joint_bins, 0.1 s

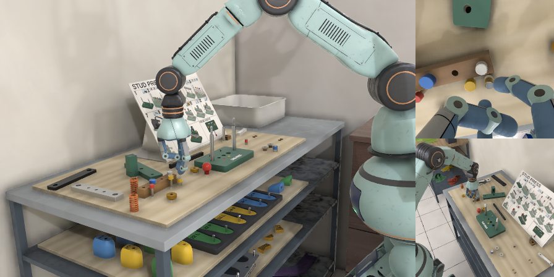R joints -8 38 85 -2 48 163, 542 78 63, -1 0 -100, -90 -44 0, 30, tips 0 27 109, 18 10 147, -18 10 146. Torso joints 249. Base. Camera 154 1148 441, 25 -93 -25, -97 -26 -3

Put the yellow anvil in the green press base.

128 128 128 128 128 128 55 128 127 126 128 128 128 128 128 128 128 128 128 128
